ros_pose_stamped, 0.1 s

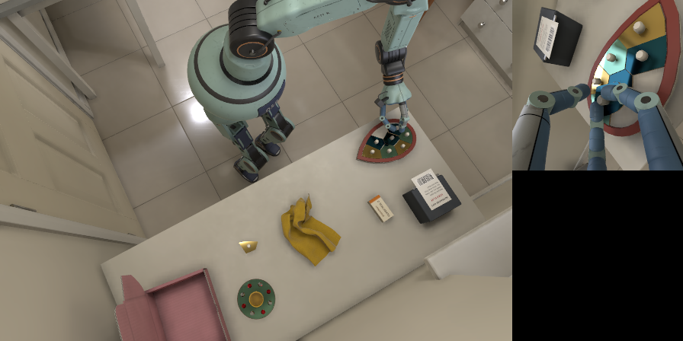R 451 186 835, 67 -42 -61, -51 34 -79, 15, tips 0 -19 147, 13 6 146, -12 6 146. Base. Camera 365 -456 1933, -16 20 -97, 78 63 0
pose: {position: {x: 0.4506, y: 0.1859, z: 0.8345}, orientation: {x: -0.426, y: 0.790, z: -0.383, w: 0.219}}
gripper: {position: 0.0153}
thumb: {thumb_x: 0.0000, thumb_y: -0.0193, thumb_z: 0.1469}
index: {index_x: 0.0127, index_y: 0.0060, index_z: 0.1457}
middle: {middle_x: -0.0124, middle_y: 0.0058, middle_z: 0.1455}
base: {forward: 0.0000, left: 0.0000, turn_left: 0.000}

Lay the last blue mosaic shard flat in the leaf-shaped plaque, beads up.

pose: {position: {x: 0.4460, y: 0.2081, z: 0.8225}, orientation: {x: -0.443, y: 0.780, z: -0.378, w: 0.227}}
gripper: {position: 0.0009}
thumb: {thumb_x: 0.0000, thumb_y: -0.0187, thumb_z: 0.1463}
index: {index_x: 0.0072, index_y: 0.0050, index_z: 0.1436}
middle: {middle_x: -0.0070, middle_y: 0.0049, middle_z: 0.1435}
base: {forward: -0.0001, left: 0.0000, turn_left: 0.000}
